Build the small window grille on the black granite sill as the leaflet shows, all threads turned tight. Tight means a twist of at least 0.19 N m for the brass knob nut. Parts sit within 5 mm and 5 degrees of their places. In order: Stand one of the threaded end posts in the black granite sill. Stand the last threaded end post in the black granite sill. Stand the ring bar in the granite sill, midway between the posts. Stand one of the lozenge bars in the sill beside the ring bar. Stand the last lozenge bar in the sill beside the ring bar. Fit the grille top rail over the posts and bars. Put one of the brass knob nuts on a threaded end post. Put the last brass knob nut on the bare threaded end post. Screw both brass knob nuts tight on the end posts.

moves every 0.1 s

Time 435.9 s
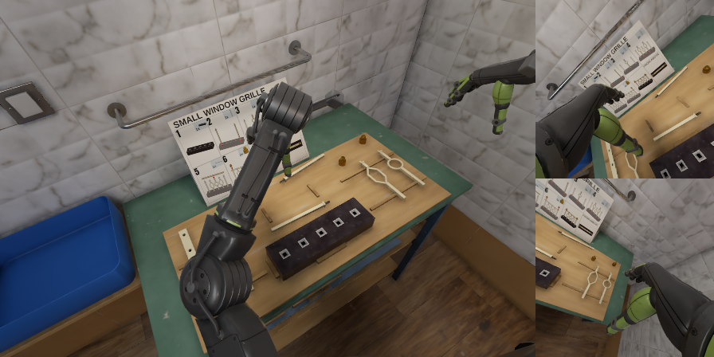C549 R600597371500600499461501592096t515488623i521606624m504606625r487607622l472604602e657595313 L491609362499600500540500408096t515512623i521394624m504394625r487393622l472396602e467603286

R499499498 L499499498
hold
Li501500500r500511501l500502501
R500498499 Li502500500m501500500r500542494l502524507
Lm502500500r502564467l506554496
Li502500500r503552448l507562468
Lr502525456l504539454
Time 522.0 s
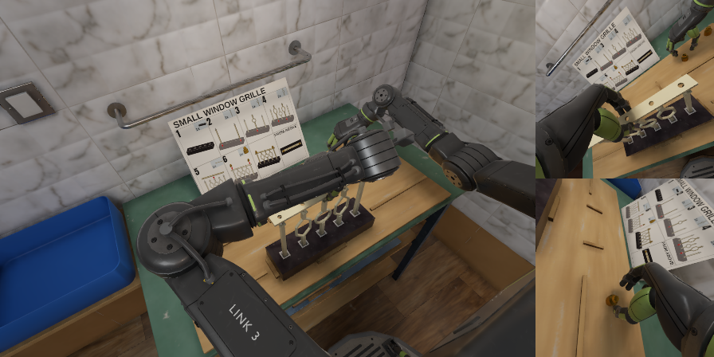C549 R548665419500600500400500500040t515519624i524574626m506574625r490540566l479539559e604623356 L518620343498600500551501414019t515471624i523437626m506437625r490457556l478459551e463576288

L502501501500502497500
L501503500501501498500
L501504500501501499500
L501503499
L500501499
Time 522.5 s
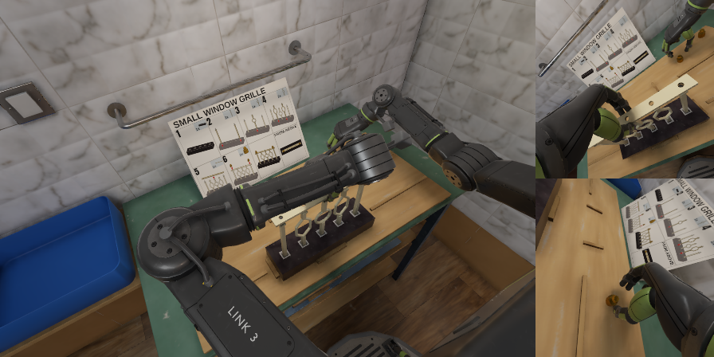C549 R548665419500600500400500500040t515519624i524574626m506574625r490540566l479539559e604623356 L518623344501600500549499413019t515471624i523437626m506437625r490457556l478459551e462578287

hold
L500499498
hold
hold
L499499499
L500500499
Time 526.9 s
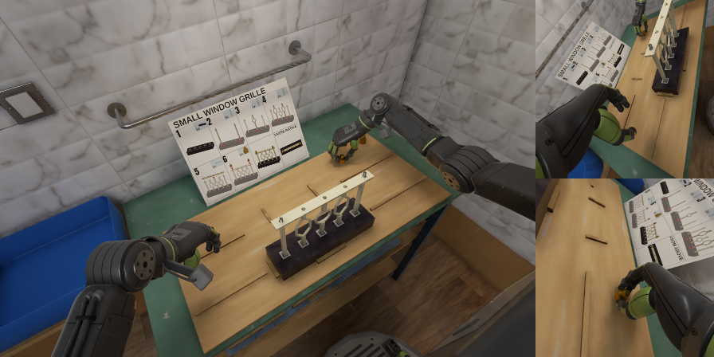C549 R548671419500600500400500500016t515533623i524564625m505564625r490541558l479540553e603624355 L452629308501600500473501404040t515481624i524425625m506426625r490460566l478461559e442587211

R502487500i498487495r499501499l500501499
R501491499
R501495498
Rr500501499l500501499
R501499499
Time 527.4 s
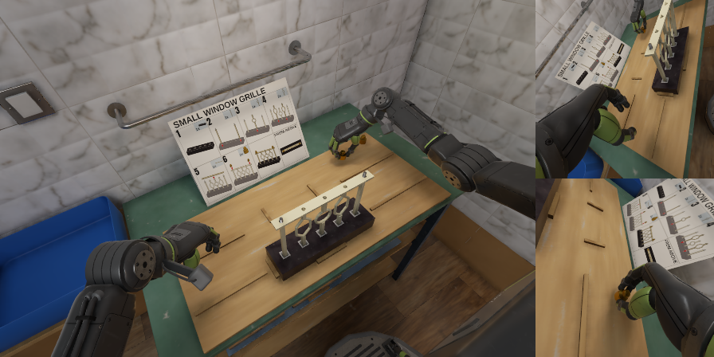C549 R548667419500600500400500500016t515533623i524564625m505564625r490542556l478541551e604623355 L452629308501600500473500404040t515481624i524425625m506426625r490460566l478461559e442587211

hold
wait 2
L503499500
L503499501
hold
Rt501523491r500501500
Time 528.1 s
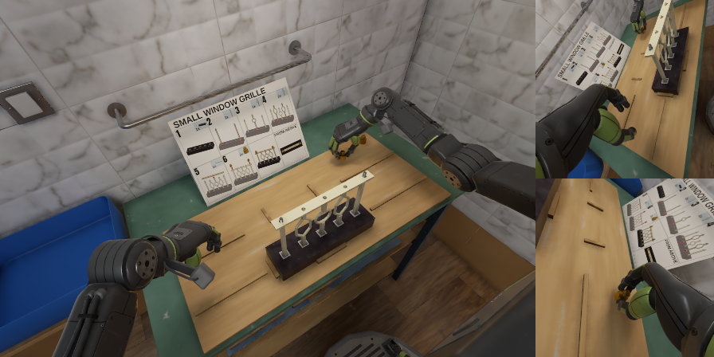C549 R548667419500600500400500500016t515533623i524564625m505564625r490542556l478542551e604623355 L452629309501600500473500404040t515481624i524425625m506426625r490460566l478461559e442587211

hold
hold
R500496498
R499492495
R495487488500501500500
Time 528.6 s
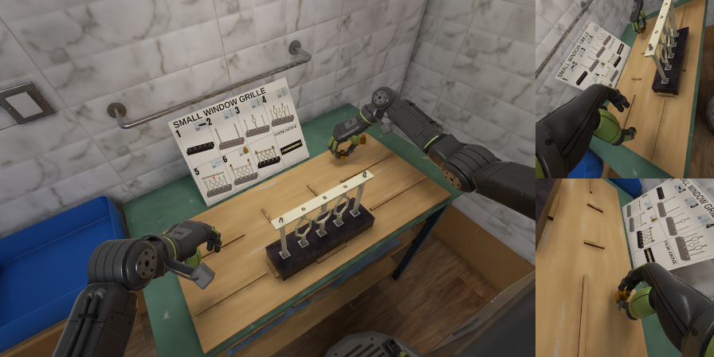C549 R548666419500600500400500500016t514533623i524563625m505564625r490543556l478542551e604624355 L452629309501600500473500404040t515481624i524425625m506426625r490460566l478461559e442587211

R491482481500502500500
R486478472500502500500
R482476466500502500500
R479475462499503500500
R478474461499503500500
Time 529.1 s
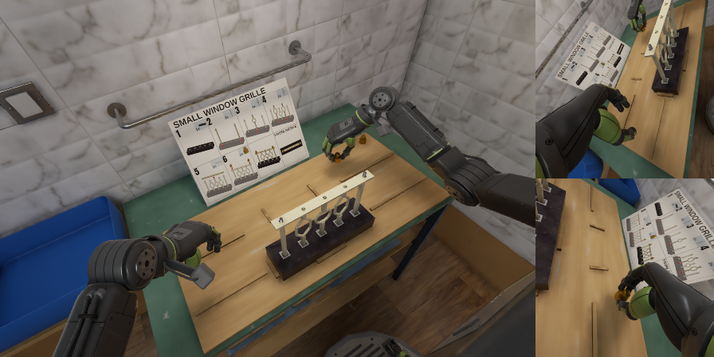C549 R539655403501600500400501505016t514533623i524563625m505564625r490543556l478542551e606632350 L452629309501600500473500404040t515481624i524425625m506426625r490460566l478461559e442587211

R478474461500503500500
R478474461500503500500
R478475461499503500500
R479475462499503500500
R479474461e486497499
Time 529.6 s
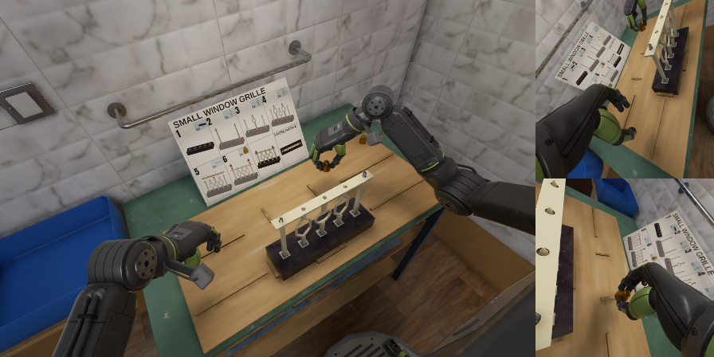C549 R526641382501600500401501511016t514533623i524563625m505564625r490543556l478542551e600635347 L452629309501600500473500404040t515481624i524425625m506426625r490460566l478461559e442587211

R479474461500501501500e489491504
R479474462e491486508
R479474462499501500500e489482510
R478474461e489476513
R478474460e489471515
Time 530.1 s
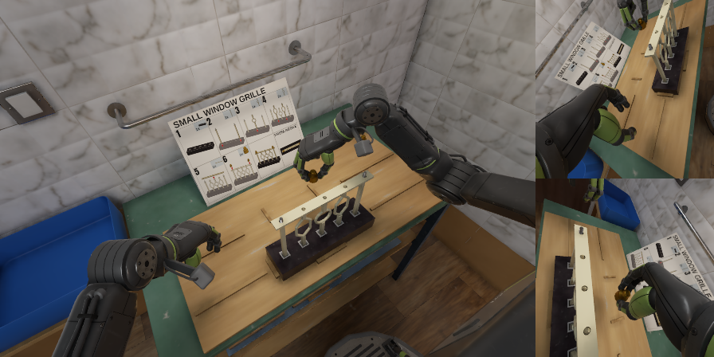C549 R513628360501600500401501513016t514533623i524563625m505564625r490543556l478542551e594627351 L452629309501600500473500404040t515481624i524425625m506426625r490460566l478461559e442587211

R479474461e488467515
R479475461e485464513
R478477460t504523491i498487495e483461511
R479481461e479469504
R481489465e476483496
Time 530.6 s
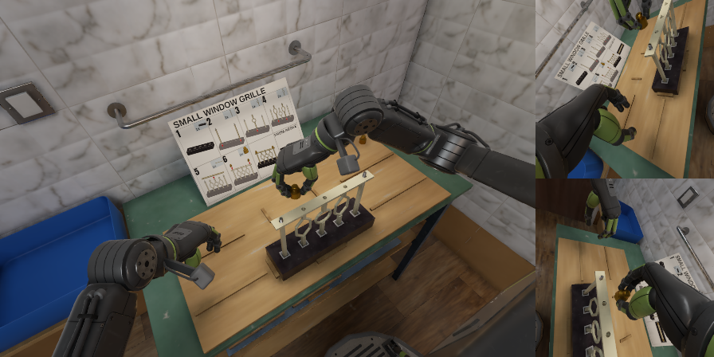C549 R502616341501600500401501513016t514533623i524563625m505564625r490543556l478542551e585608357 L452629309501600500473500404040t515481624i524425625m506426625r490460566l478461559e442587211

R483496469
R487502477
R492506484
R497507492
R501504498
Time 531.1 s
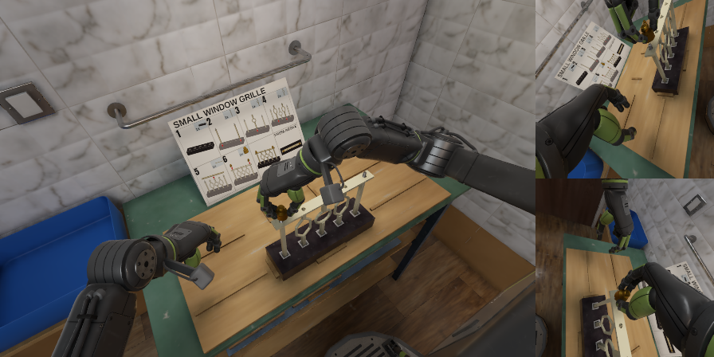C549 R494617328501600499401501513016t515533623i524563625m505564625r490543556l478542551e577607353 L452629309501600500473500404040t515481624i524425625m506426625r490460566l478461559e442587212

R502501500
hold
hold
hold
R501499500
R501500500
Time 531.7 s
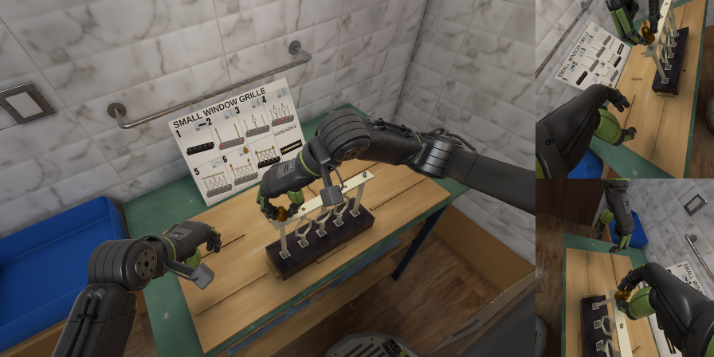C549 R494618328500600499401500513016t515533623i524563625m505564625r490543556l478542551e578608353 L452629309501600500473500404040t515481624i524425625m506426625r490460566l478461559e442587211

R500501501501500500500
R500502502
R500504501
R501505501
R501505500
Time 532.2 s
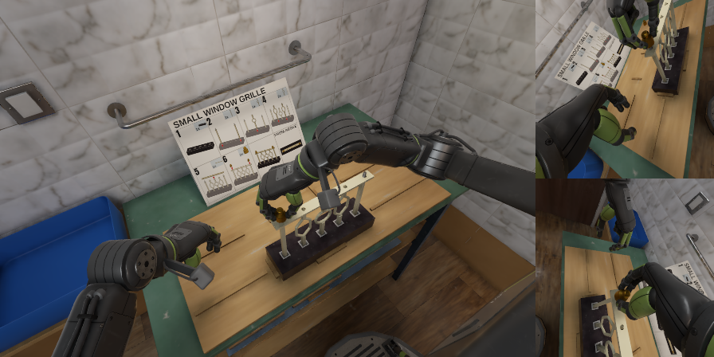C549 R493621329500600500401500513016t515533623i524563625m505564625r490543556l478542551e578609353 L452629309501600500473500404040t515481624i524425625m506426625r490460566l478461559e442587211

R502505500
R502504500
R501503499
R501501499
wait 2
Rt501512496i499493498m501493497
R502498500t500499500i500499500m500499500
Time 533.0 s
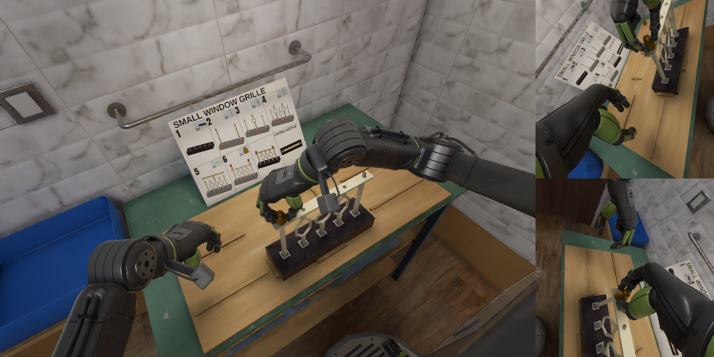C549 R493623329500600500401500513016t515532623i524563625m505564624r490543556l478542551e579610353 L452629309501600500473500404040t515481624i524425625m506426625r490460566l478461559e442587211

Rt500498500i500502500m500502500
Rt500497500i500505500m499505500
Rt500493500i500508500m500508500r500499502l500499501
Rt500492500i500508500m501508500r500500504l501497503
Rt500494501i500503501m501503501r500499504l500499504
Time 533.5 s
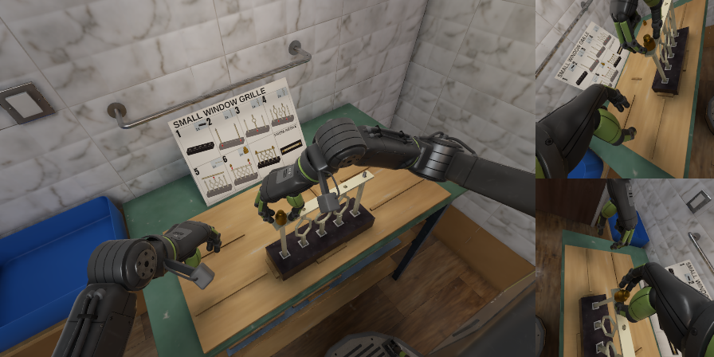C549 R493623329500600500401500513029t515526624i524570625m505570625r490542557l478541551e579610353 L452629309501600500473500404040t515481624i524425625m506426625r490460566l478461559e442587211

Rr500498507l501499503
R501498499l500501504
R501495499l501499504
R502491500r500500502l500499504
R504487503
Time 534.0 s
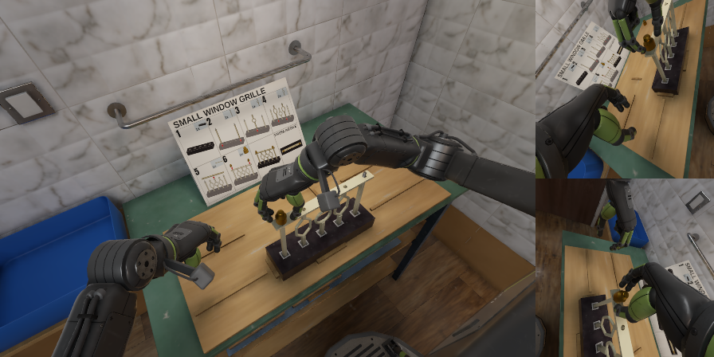C549 R493621329500600500401500513035t515522625i524571626m506572625r490540565l479539558e578609353 L452629309501600500473500404040t515481624i524425625m506426625r490460566l478461559e442587211

R506485507t500498500i500503500m500503500r500500501l500500501
R511490518500502500500
R517497529500503500500
R523506540500504500500
R527513548500505501500
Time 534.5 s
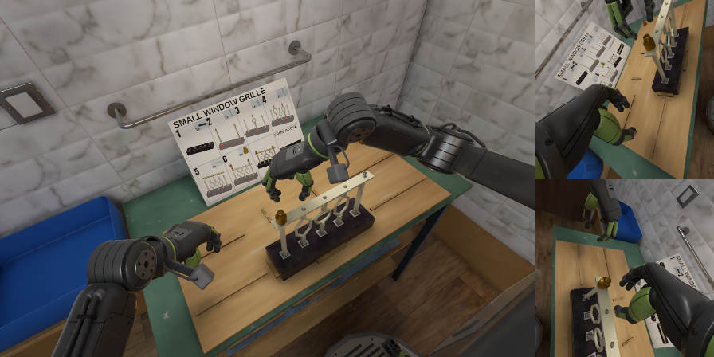C549 R500618341500600500401500517039t514520625i524574626m506574626r490540566l478539559e586608357 L452629309501600500473500404040t515481624i524425625m506426625r490460566l478461559e442587212

R529517551500505500500
R529517550500505500500
R528517550501506500500
R529517550501507500500
R531517549500508500500
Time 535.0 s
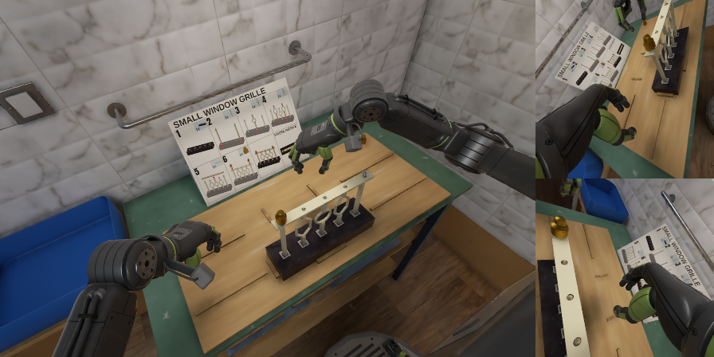C549 R515628370500600500404500527040t514520625i524574626m506574626r490540566l478539559e605614360 L452629309501600500473500404040t515481624i524425625m506426625r490460566l478461559e442587211

R533517548500510500500
R535518547500513500500
R535518546500514500500
R536518546501515500500e525501498
R536517546501515501500
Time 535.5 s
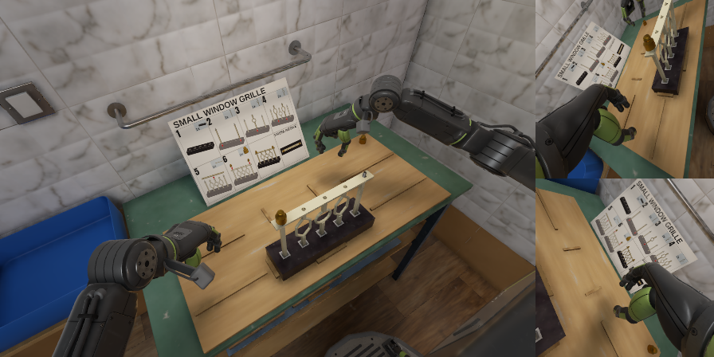C549 R533638396501600500413501549040t514520625i524574626m506574626r490540566l478539559e621616359 L452629309501600500473500404040t515481624i524425625m506426625r490460566l478461559e442587211

R536518546500514500500
R535518546500514500500
R535517546501514500500
R535517545501514500500
R536518545500514500500
